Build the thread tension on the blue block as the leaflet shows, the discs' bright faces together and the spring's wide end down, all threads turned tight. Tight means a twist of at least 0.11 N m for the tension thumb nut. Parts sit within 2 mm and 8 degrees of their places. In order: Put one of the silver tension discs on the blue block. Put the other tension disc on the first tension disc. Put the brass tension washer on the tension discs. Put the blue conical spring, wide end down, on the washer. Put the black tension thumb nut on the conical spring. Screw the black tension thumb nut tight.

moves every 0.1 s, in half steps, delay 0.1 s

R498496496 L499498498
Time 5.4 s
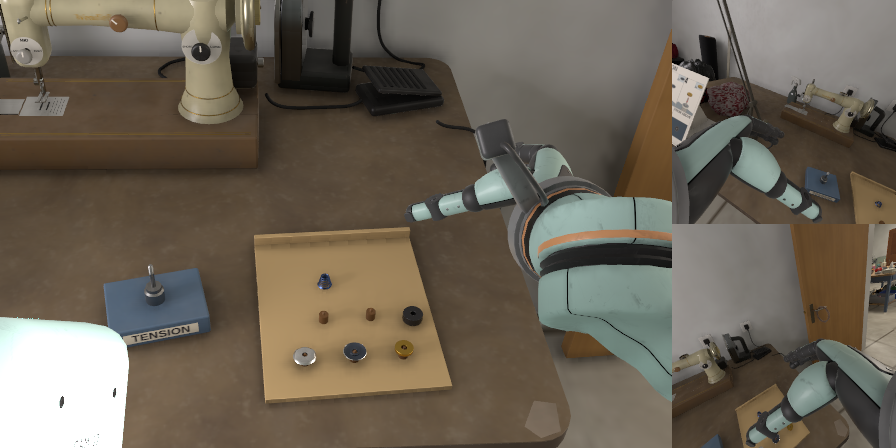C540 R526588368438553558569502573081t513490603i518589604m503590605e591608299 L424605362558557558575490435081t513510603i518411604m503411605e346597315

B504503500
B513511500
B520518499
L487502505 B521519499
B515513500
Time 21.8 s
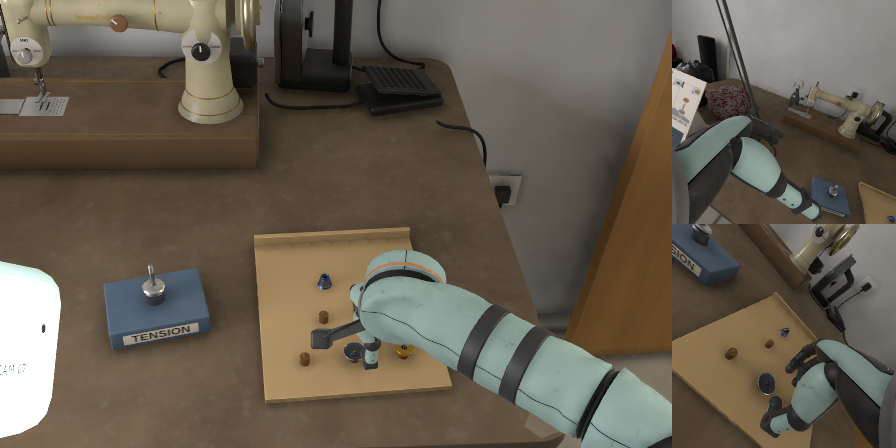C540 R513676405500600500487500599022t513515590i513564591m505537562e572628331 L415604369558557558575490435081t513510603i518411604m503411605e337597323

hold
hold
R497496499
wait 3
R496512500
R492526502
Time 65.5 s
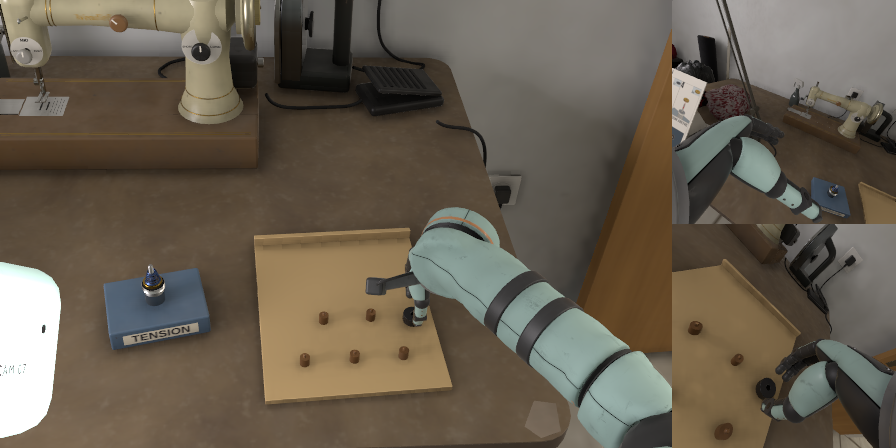C540 R531676422500600500500500600033t513516604i520562605m506562605e570630335 L415605369558557558575490435081t513510603i518411604m503411605e337597323

R499514498
R499506498
hold
hold
Rt500502500i500498500m500498500
Rt500505500i500496500m500495500
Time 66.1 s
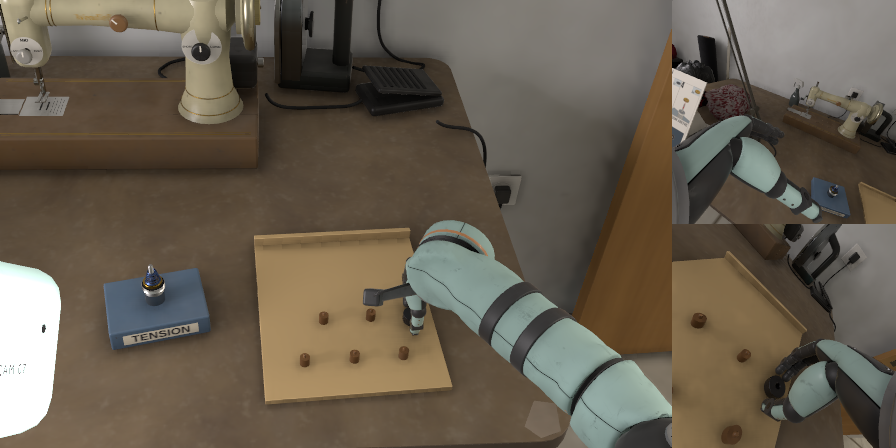C540 R530681422500600500500500600033t513516604i520562605m506562605e569632335 L415605369558557558575490435081t513510603i518411604m503411605e337597323

Ri500496500
Rt500504500i500496500m500495500
Rt500503500i500496500m500495500
Rt499503500i500496500m500495500
Rt499503500i500496500m500495500
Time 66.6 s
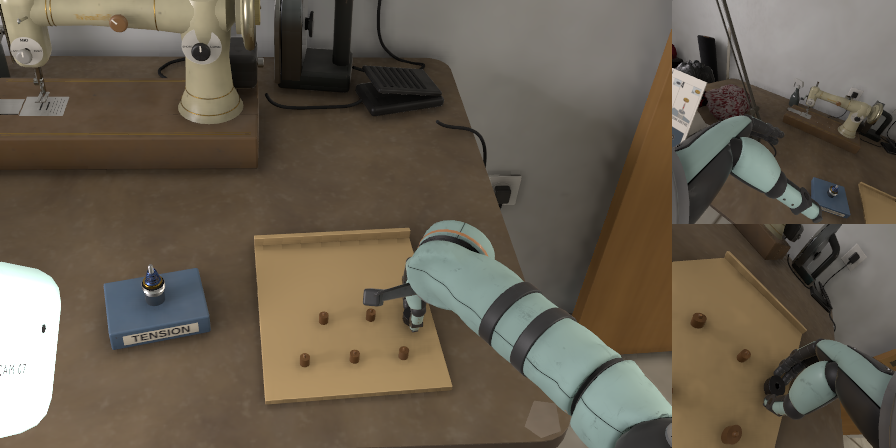C540 R530681422500600500500500600021t513522604i520556605m506555605e569632335 L415605369558557558575490435081t513510603i518411604m503411605e337597323

Rt500499500m500501500
Rt501504499i500499499m500499499
Rt501508498i500499499m500497498
Rt501507499m500497499
Rt500504499
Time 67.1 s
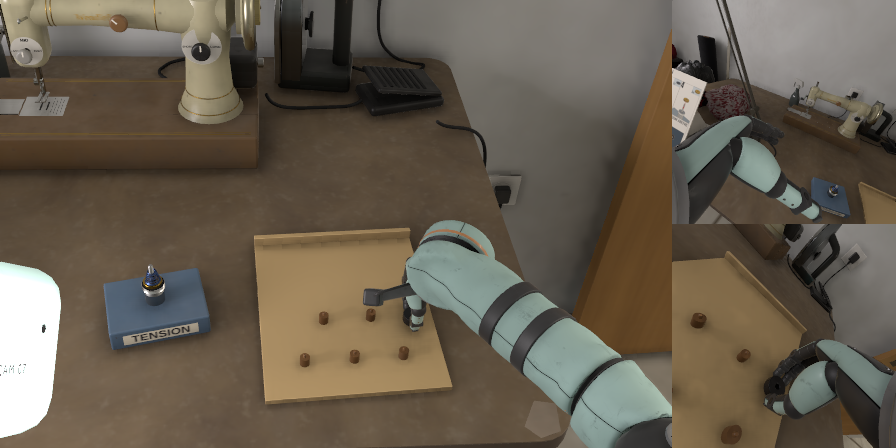C540 R530681422500600500500500600019t513522604i520555605m506554605e569632335 L415605369558557558575490435081t513510603i518411604m503411605e337597323

hold
Rt500504499i499498500
hold
hold
R499488498
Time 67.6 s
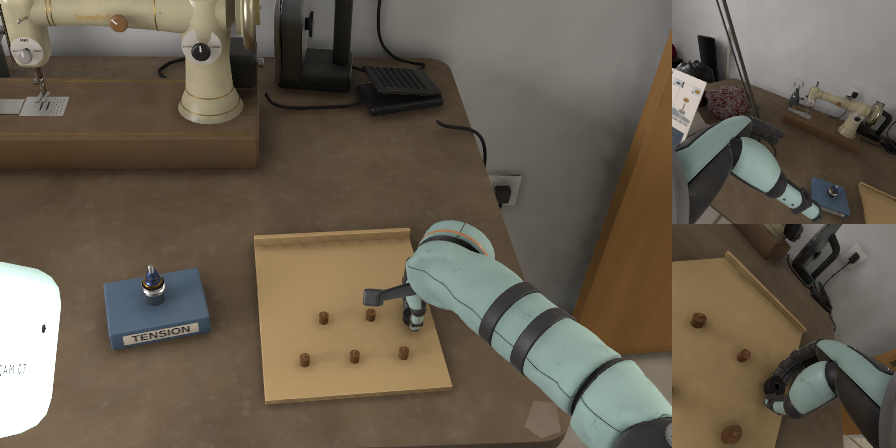C540 R530681422500600500500500600019t513522604i520555605m506554605e569632335 L415605369558557558575490435081t513510603i518411604m503411605e337597323

R498476496t500505499i500497499
R491460496504498500500
R479448495510494501500
R459444495520484503500
R440448494530474504500
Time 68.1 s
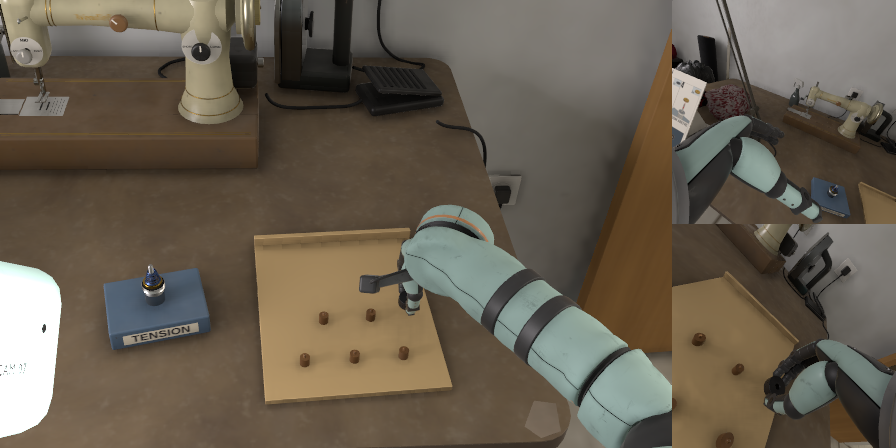C540 R527672422499600506496494600019t513522604i520554605m506554605e570629334 L415604369558557558575490435081t513510603i518411604m503411605e337597323

R433452493535470506500t501506499m499497499
R430456492536468508500
R425460495534466509500
R420464495533466510500e491524505
R418470494530464513500
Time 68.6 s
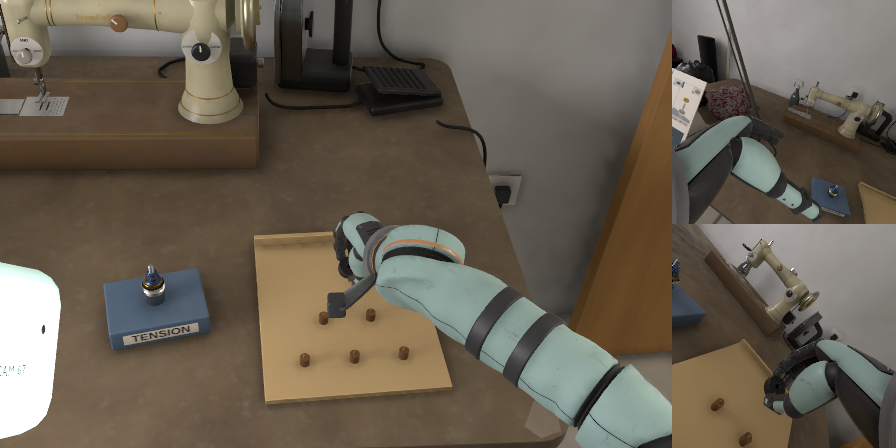C540 R507660422487593535469462587019t513523604i520555605m505554605e571631332 L415605369558557558575490435081t513510603i518411604m503411605e337597323

R414476496525462514500
R415484498511464503500
R416486500494464494500
R417488502483464486500
R417490502478466480500
